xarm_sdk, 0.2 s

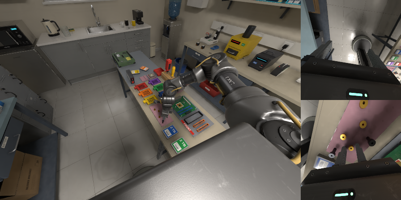R 452 -290 24, 0 0 -100, 78 -63 0, 28. L 477 416 438, 0 0 -100, 0 -100 0, 110. Base. Camera 121 -30 705, 59 -25 -77, -39 -92 0
right.set_servo_cartesian([452.0, -289.6, 23.6, 180.0, 0.2, 51.2])
right.set_gripper_position(220)
left.set_servo_cartesian([477.1, 416.0, 437.6, 180.0, 0.0, 0.0])
left.set_gripper_position(850)
base.move(0.0, 0.0, 0.0)

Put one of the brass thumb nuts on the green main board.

right.set_servo_cartesian([452.1, -289.7, 24.4, 180.0, 0.2, 51.1])
right.set_gripper_position(81)
left.set_servo_cartesian([477.2, 416.2, 437.4, 180.0, 0.0, 0.0])
base.move(-0.2, 0.0, 0.0)
